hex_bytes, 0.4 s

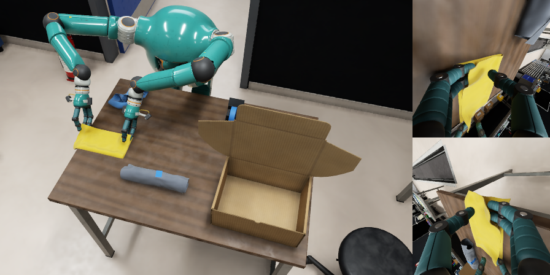R -540 1152 913, -7 75 -66, 27 65 71, 23, tips 0 -20 146, 12 20 147, -12 19 147. L -339 1155 858, -27 74 -62, -10 -66 -75, 22, tips 0 21 145, 12 -19 147, -12 -19 147. Base. Camera 1184, 1 80 60, 100 -1 0

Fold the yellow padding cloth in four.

837875744800800800D1C800800800800800800800800800830793744800800800D23800800800800800800800800800800800800
